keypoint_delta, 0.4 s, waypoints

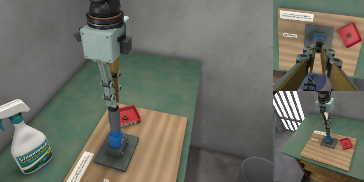R -76 441 524, 0 100 0, 33 0 95, 14. Camera 727, 0 62 78, 100 0 0

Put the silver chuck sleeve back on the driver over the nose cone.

R501516500504501513495501487
